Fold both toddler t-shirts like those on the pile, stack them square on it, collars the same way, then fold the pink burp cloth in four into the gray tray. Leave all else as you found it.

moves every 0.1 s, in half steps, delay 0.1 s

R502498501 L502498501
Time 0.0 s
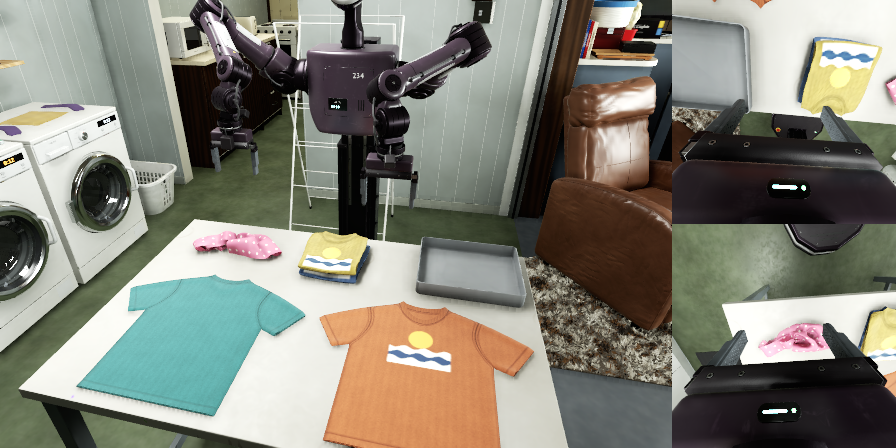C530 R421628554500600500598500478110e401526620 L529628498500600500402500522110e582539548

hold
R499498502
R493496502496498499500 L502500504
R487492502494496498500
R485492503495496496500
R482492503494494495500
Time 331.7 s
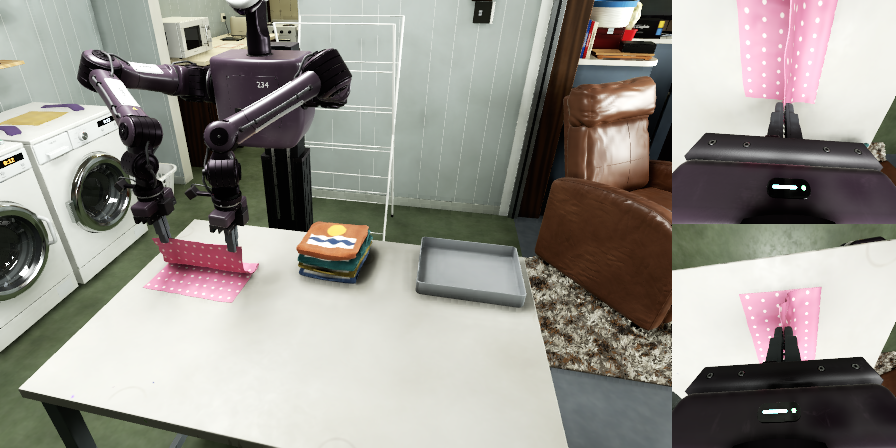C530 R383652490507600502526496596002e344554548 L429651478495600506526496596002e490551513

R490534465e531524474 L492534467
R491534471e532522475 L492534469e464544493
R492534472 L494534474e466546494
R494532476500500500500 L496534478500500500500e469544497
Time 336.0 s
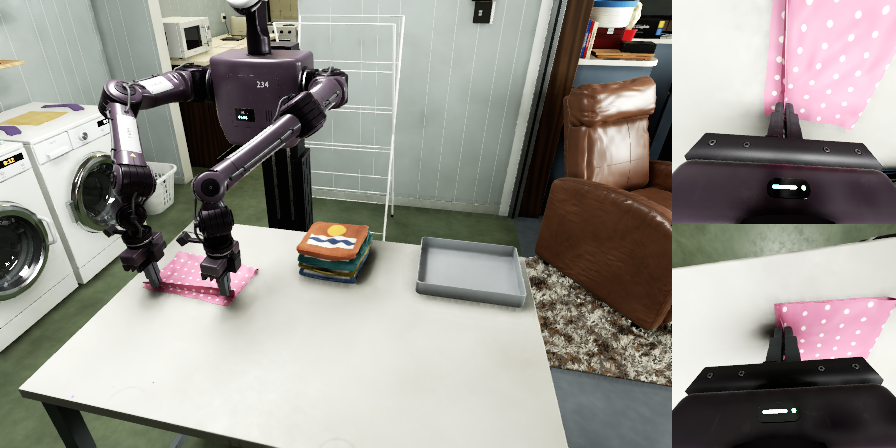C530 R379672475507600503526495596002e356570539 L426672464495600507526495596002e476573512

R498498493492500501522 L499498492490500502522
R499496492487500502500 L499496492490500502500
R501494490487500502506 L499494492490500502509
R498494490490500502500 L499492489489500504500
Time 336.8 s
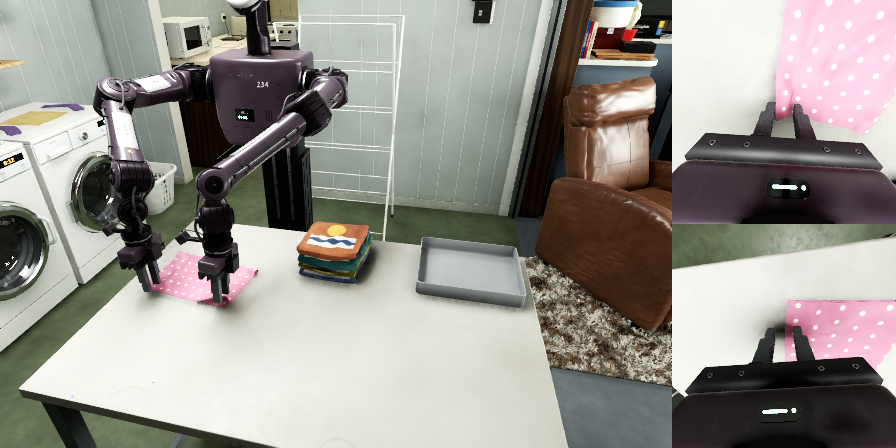C530 R378670470505599490526509596026e351568542 L424670458492599493526509596027e482570511

R500470494490500502500 L501472493489500504500
R501466498490500502500 L501468498490500502500
R502466501490500502500 L500466503490500502500
R500480503493500502500 L500478503
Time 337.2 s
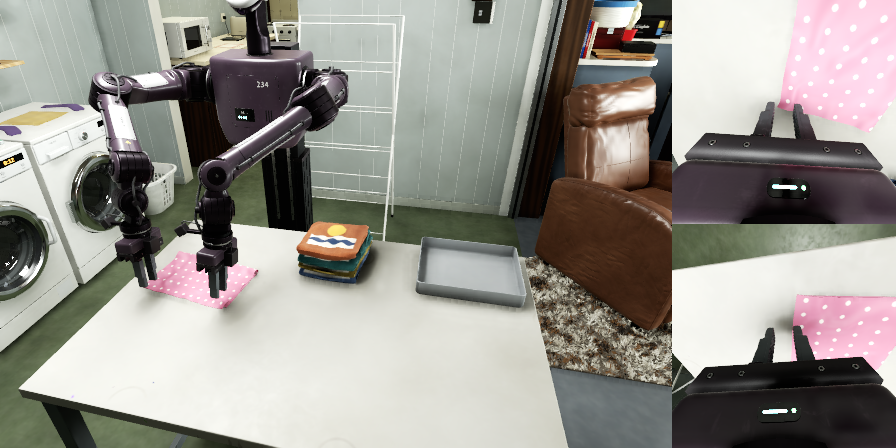C530 R377663468503598481526518595026e347564544 L424663457490598484526518595027e487565510

R500492503497500500500
hold
R500500500
L503498503
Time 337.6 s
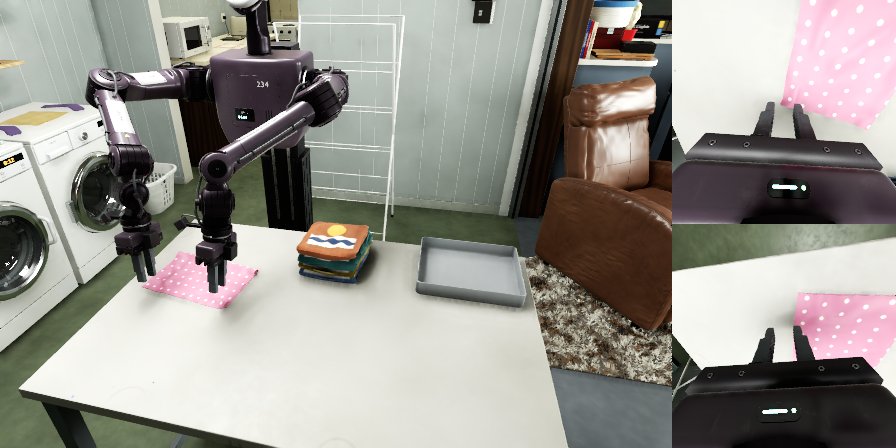C530 R377662468502598480526519595026e346563545 L424662457490598484526518595027e487565510

hold
R502496504500492500500 L502494510499492502500
R502494504502484501503 L501492517499484504500
R500494506503480500500 L499492523499482507500
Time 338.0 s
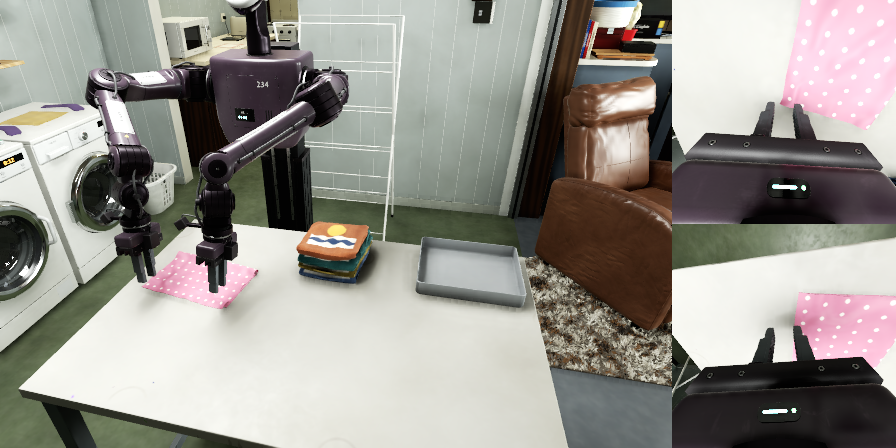C530 R377662468504598480520518596026e347563545 L424661458489598483520519596027e489565510

R501496508503480500500 L496492526500480506503e510496501
R499498510503478500500 L491492529500478506500
R499498510504476501500e512492495 L487492531499478507500
R498498509502476501500 L484496534499478507500
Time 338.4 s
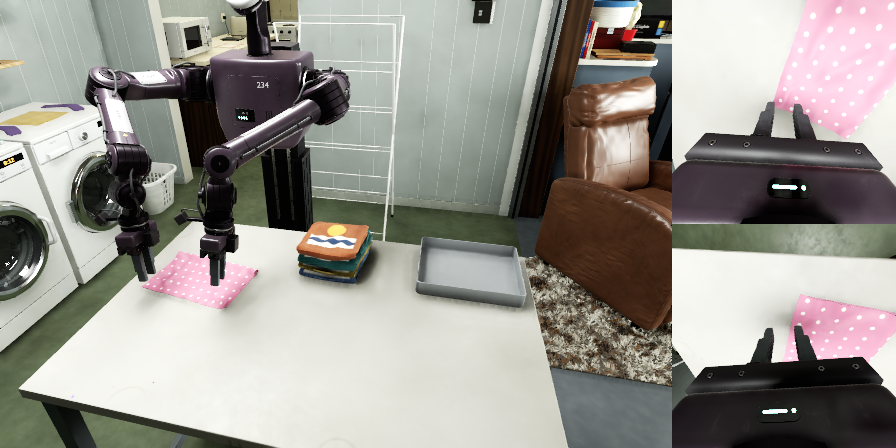C530 R377662469506598483506516599029e347561545 L422660463487597481505520598029e493564510

R499498510502476501500 L483496535500476506500
R497500513504476501500 L479496537499476507500
R498500511504474501503e508508494 L474496539499476507500
R498502511503474500500e500514497 L474498539499474507500
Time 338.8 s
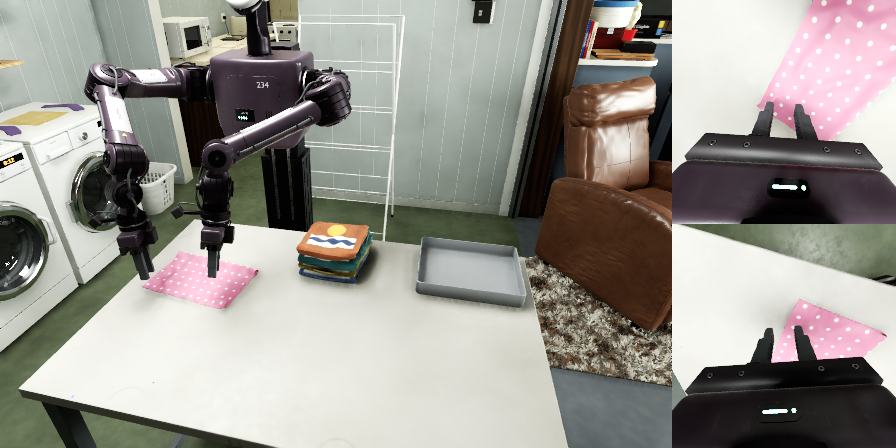C530 R377662471508599488484513598029e347560545 L417659472486596478484520597030e493565510

R499502513503474500500e500514497 L472498539499474507503
R498502514503472500500e504510495 L470500540501474508500
R498504514504472501504 L470500540501474508504
R498504511504472501500 L470502540499474507500
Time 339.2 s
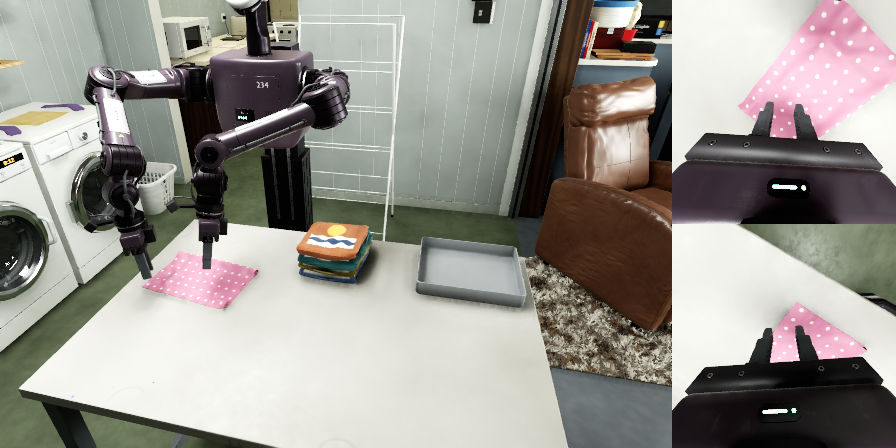C530 R376663474511599492467511594033e347562545 L411659479485596475466519592030e490568510

R498502511504472501500e509514492 L467502541499474507500
R499504513503472500500 L467502541501472508500
R498506511503472500500 L467502541499472510500
R498504511504472501503 L469504539498474509500
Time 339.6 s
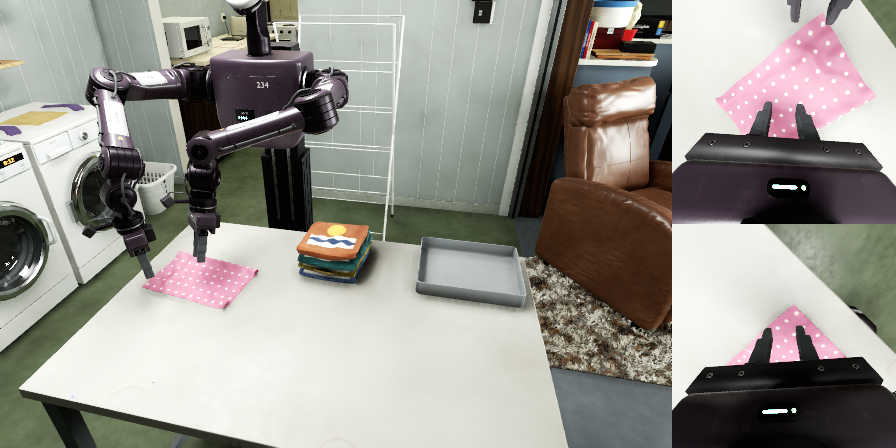C530 R375664476512599498445508583033e347563544 L403660488485594471444516581034e483571510

R499504513504472501500e514512491 L469506536499474507503
R501504511503472500500e509514492 L470506535499474507500
R496506510503474500500e514512491 L469506536501474508500
R498506511503474503500e518512489 L468506533501474508500
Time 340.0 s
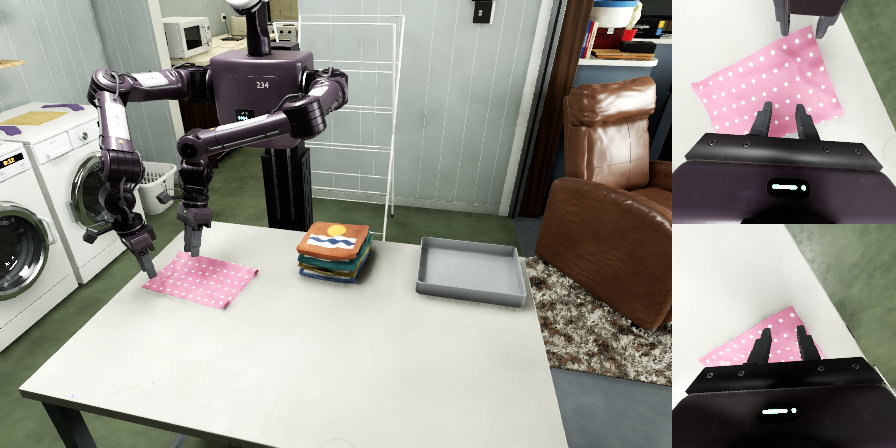C530 R375665477511599502430507571036e349564543 L396662495486594468430514570034e475574512

R499506510503474503500e518514489 L471508530499474507500
R501504508503474500500e516512490 L474510527499476507500
R502504507503474500500 L473510525499476507500
R500504506504476501500e519514487 L476512524499476507500
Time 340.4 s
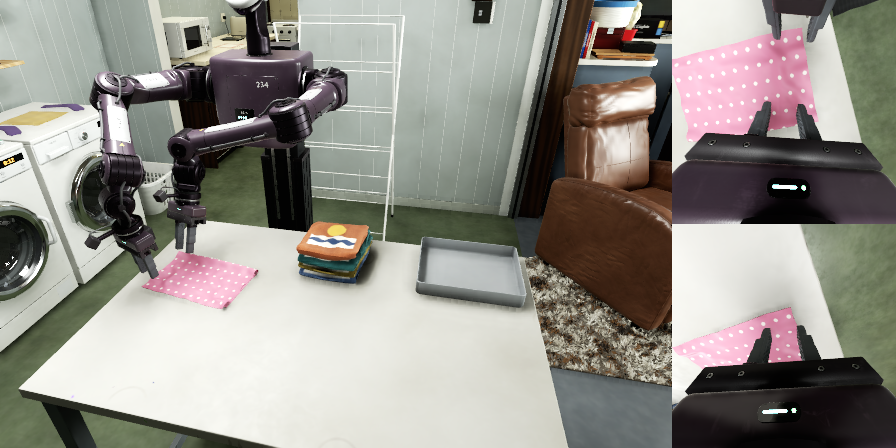C530 R374667479510599507416504554036e351565542 L389664502487593465416509553037e467578515

R500504506503478503500 L477510520499478507500
R502506507503478500500 L481512516499480507500
R502504504503478500500e520512489 L484512512499480507500
R500502503502480501500e516520490 L488512511500482506500
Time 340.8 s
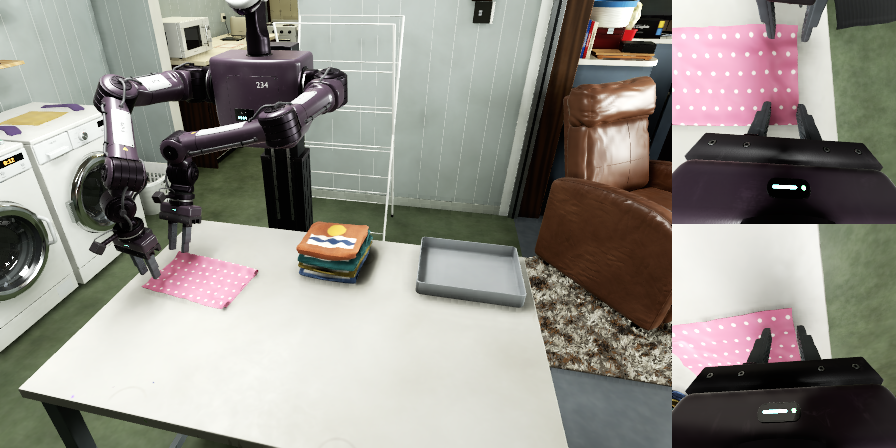C530 R374668480508599511409503541036e354567540 L384667505488592462409505541037e461582518

R502502504502484501500 L491510508499484504500
R500500506502490501500 L496506505499490504500
R502498504
L503498503500500500500
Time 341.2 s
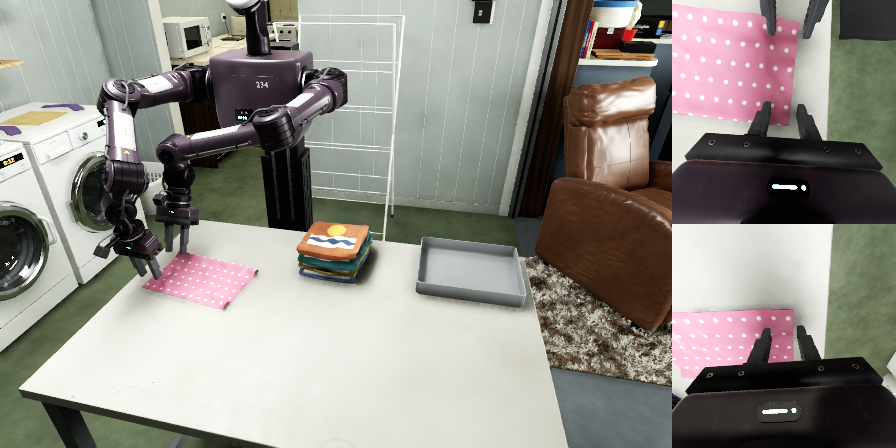C530 R373669480506599513405502531036e356569540 L382669506489591461405502531037e459584519

L502498501
hold
R500500503 L502500501
R502508501 L504506501
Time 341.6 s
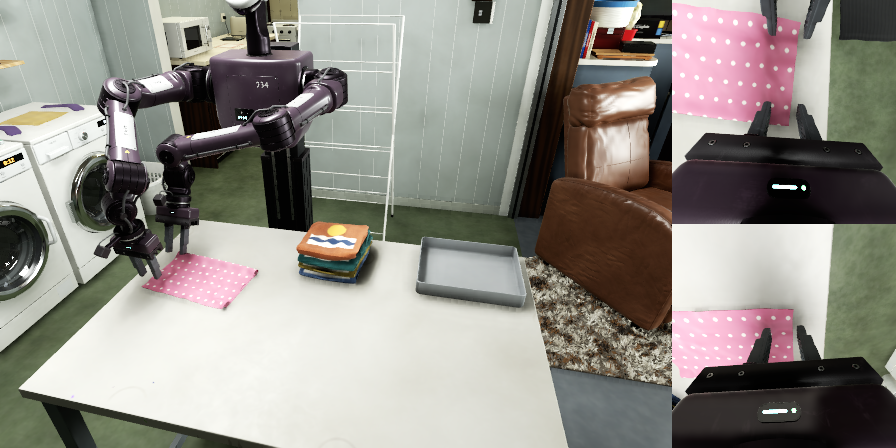C530 R373669480506599512405502531036e356569540 L382669506490592461405503531037e458584519

R503516503 L506514500
R503520503 L504518498
R502520504 L504518498
R502514504 L503512500
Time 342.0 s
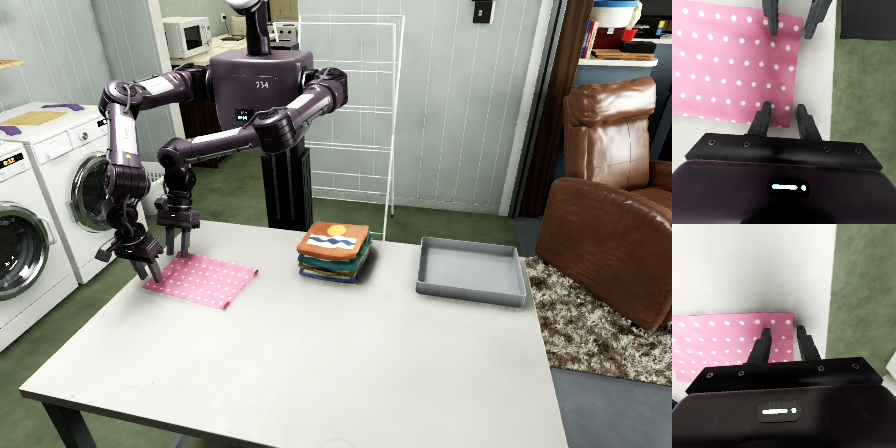C530 R374673480506599513405502531036e357571539 L382673506490592461405503531037e458586520

L502506501
R503500503 L503506503
R503500503 L503506503
L503506503
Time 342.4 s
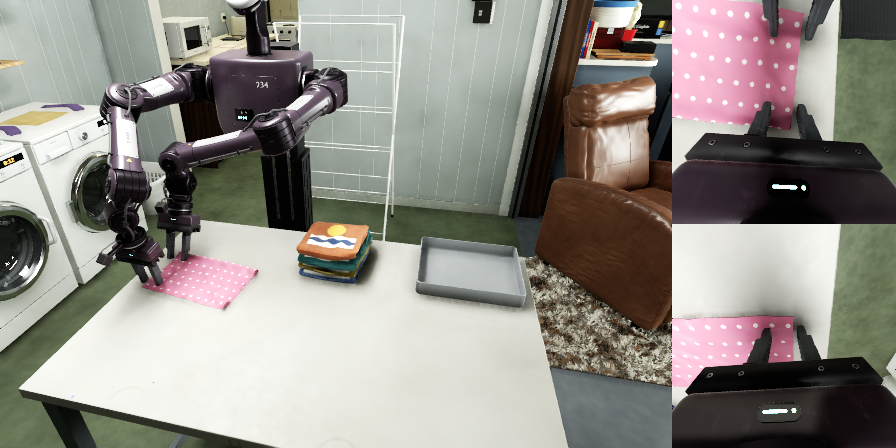C530 R374674480506599512405502531036e357572539 L382674505489591461405503531037e458587520

R500502503
R500504503
hold
hold
R503504503500500500495 L503506503502500501495
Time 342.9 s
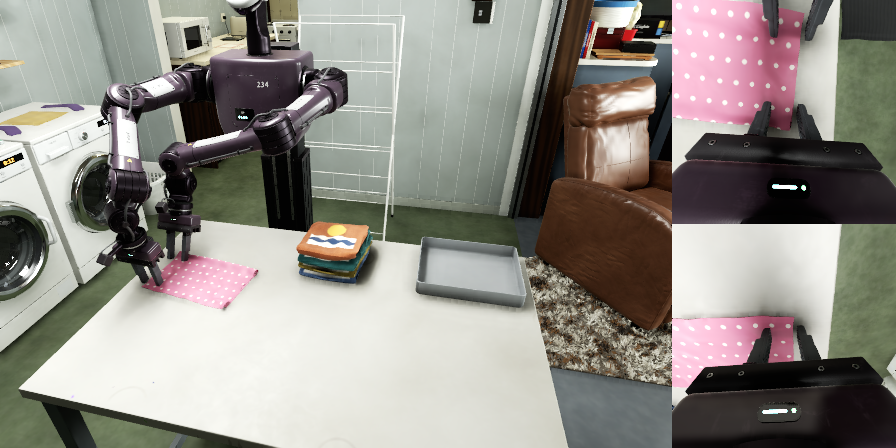C530 R374674480506599512405502531036e357572539 L382674505490591460405503531037e458587520

hold
L503504503
R500504503502500501495 L502504501502500501495
hold
R499504504502500501495 L500506503502500501495
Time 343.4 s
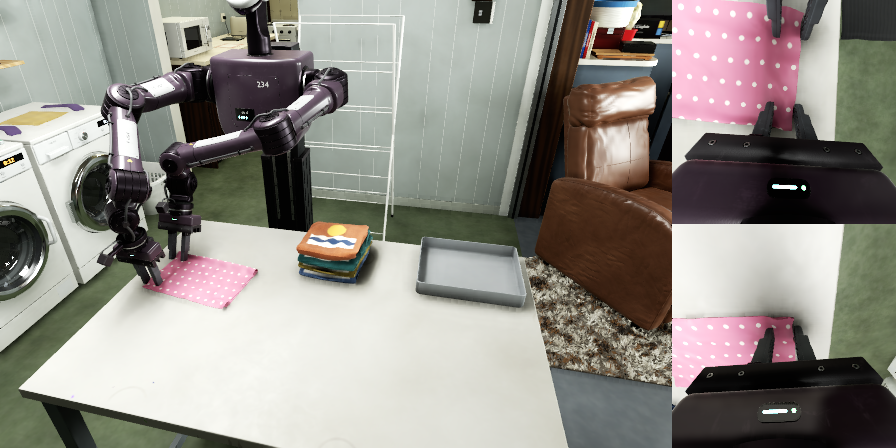C530 R374674480507599512405502531028e357573539 L383674505489591460405503531029e458587520

hold
hold
R499506504500500500495 L500506503502500501495
hold
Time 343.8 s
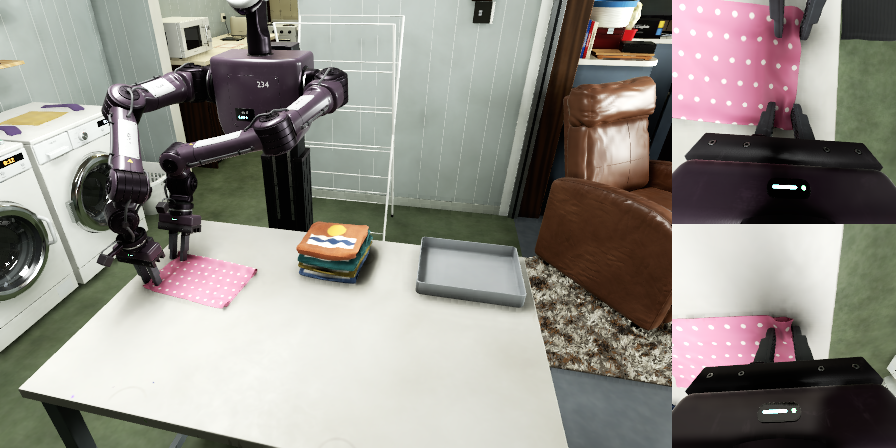C530 R374674480507599512405503531019e357573539 L383674505490591460405503531020e458587520

R499506504502500501495 L499506504502500501495
hold
R498506506502500501496 L499506504502500501496
hold
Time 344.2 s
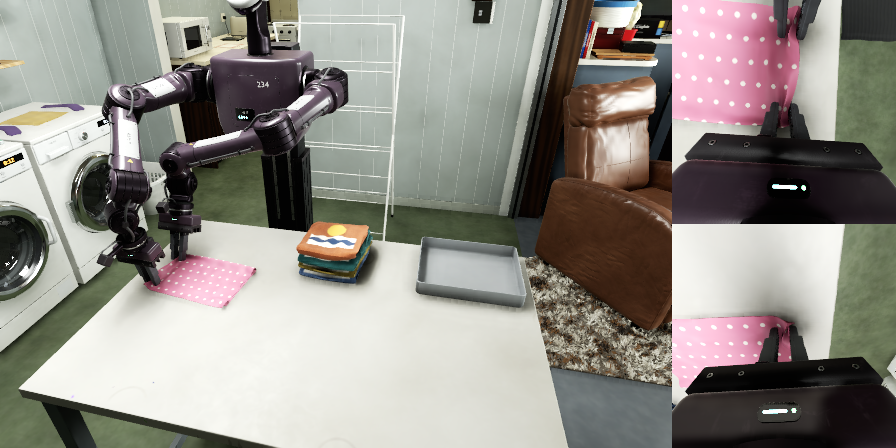C530 R374674480507599513405503531012e357573539 L383674505490591460405503531012e458587520

R498504506499500502497 L499506504502500501497
hold
R498506506502500501497 L499506504503500500497
hold
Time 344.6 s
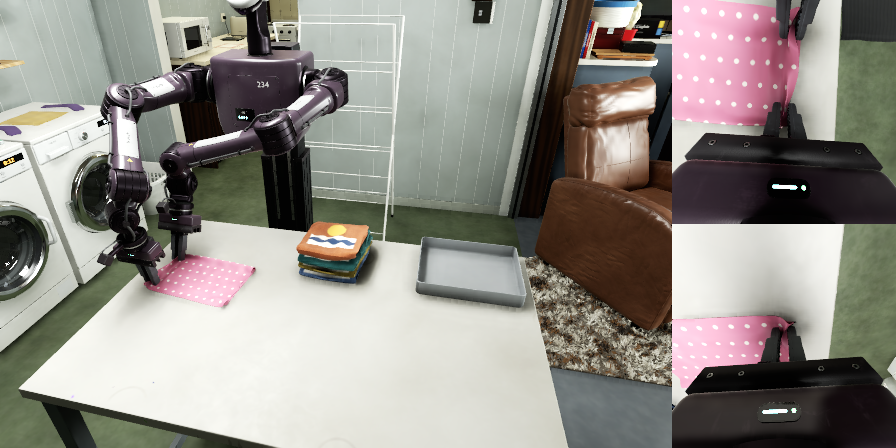C530 R374674480507599512405503531010e357572539 L383674505490591460405503531007e458587520

L500506503
hold
L500506503500500500497
hold
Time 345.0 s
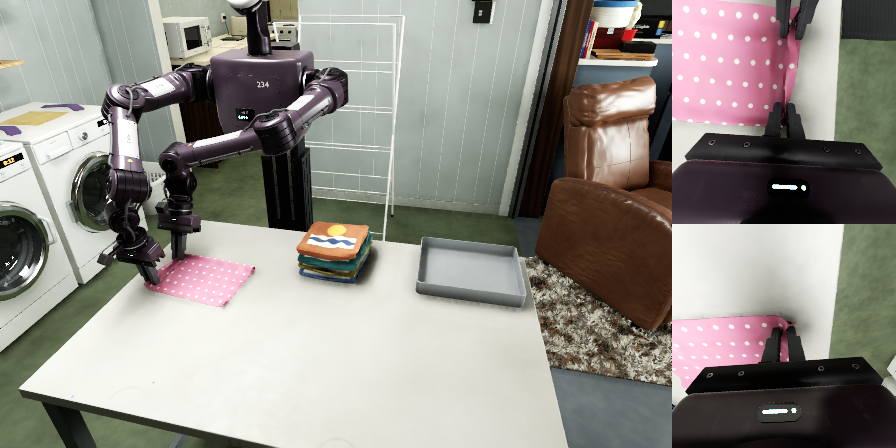C530 R374674480507599512405503531010e357572539 L383674505490591461405503531006e458587520

hold
R499504504 L500504503
R499502504 L500502503
L500502503502500501505
R499500504 L503502503
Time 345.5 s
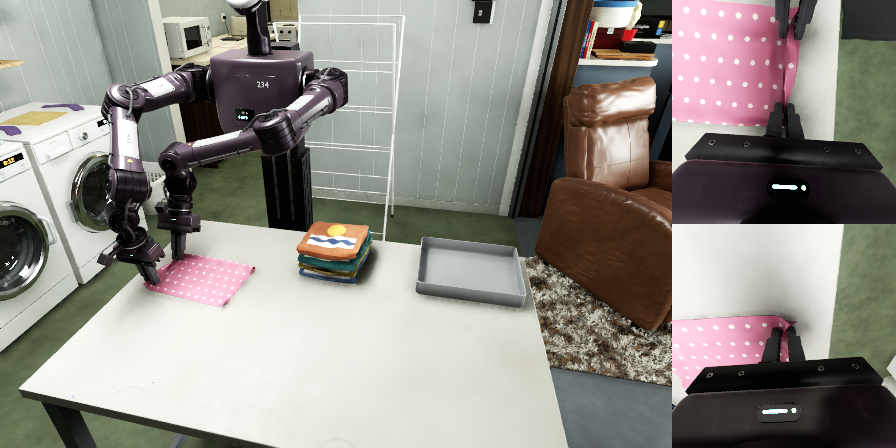C530 R374674480507599512405502531010e357572539 L382674505490591461405503531005e458587520

hold
hold
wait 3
R500500503500500500495 L503500503498500499490
R503498503 L503498503
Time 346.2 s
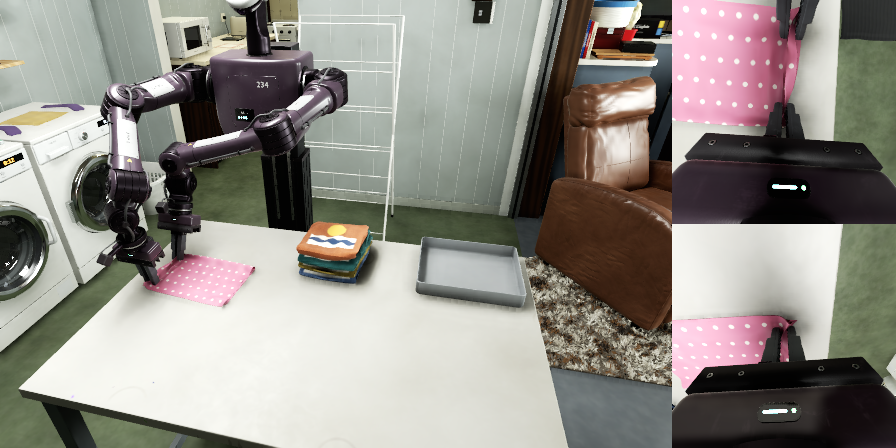C530 R374674480506599512405502531010e357572539 L383674505489591461405502531006e458587520

hold
R503496503 L502498501
R504488501 L504490501
R507478501 L510480501
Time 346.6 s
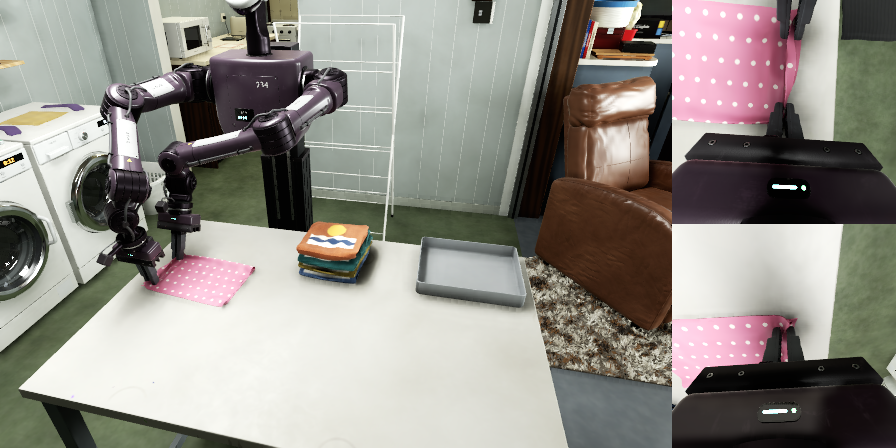C530 R374674480507599513405502531008e357572539 L382673505490591460405503531004e458586520

R513468501 L514470499
R516464500 L514464499
R511476502 L511474499
hold
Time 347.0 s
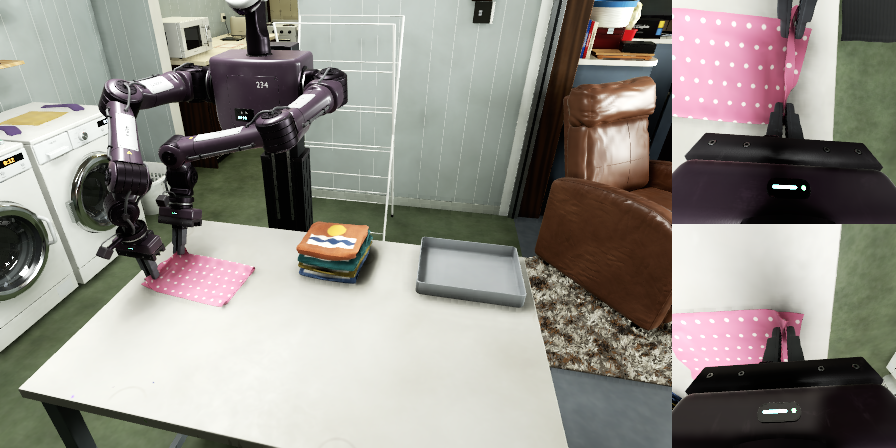C530 R376667479506599512405502531008e357568539 L385667505490591460405503531004e461583518

R500498503
hold
hold
hold
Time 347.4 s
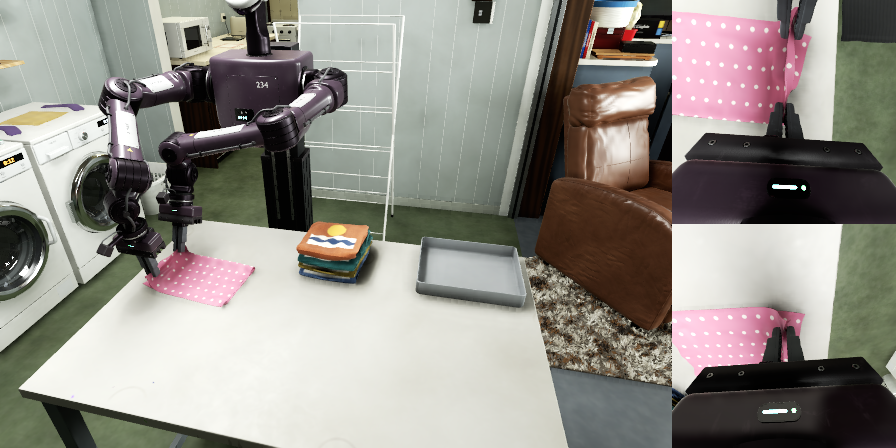C530 R376667479507599513405502531008e357568539 L385667505490591460405503531004e461583518

hold
R505498504
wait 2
R500498503
hold
R500502503 L500502503
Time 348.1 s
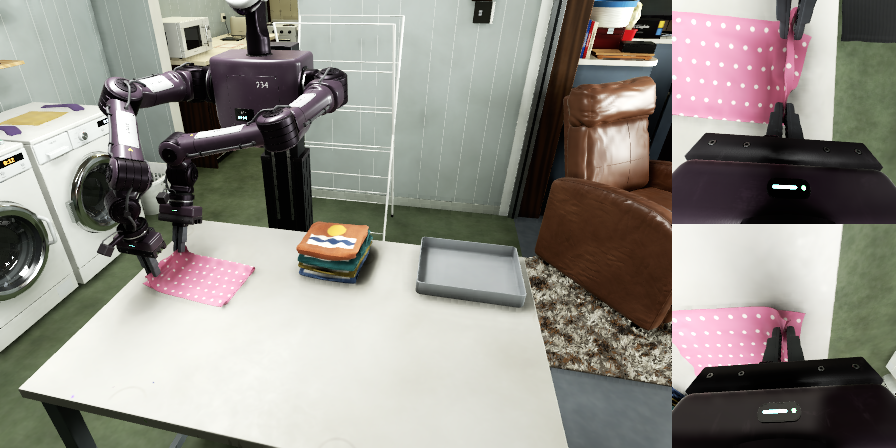C530 R376667479507599512405502531008e357568539 L385667505490591460405503531004e461583518

R496510505 L497510503
R493518505 L495518503
R490520505 L492522503
R490516505498500499508 L492518503
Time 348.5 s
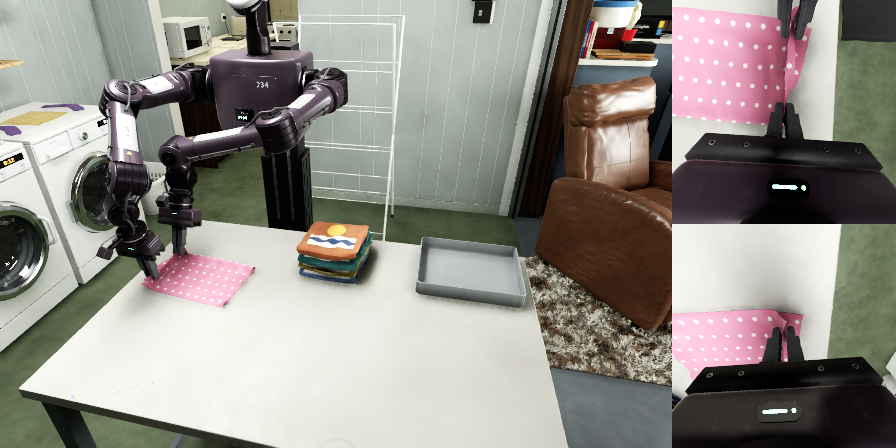C530 R374671480507599512405502531008e357570539 L383671505490591460405503531004e459585519

R492508506 L496512502
R495502506499500502518 L500508503
R493498505
R493498505500500500522
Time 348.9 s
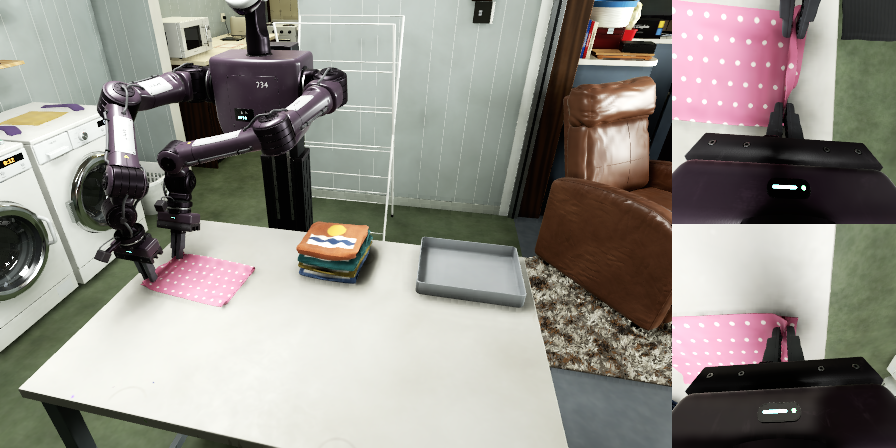C530 R373672480507599512405503531018e355571540 L383673505490591460405503531004e458587520

R495498506
hold
R500498503
hold
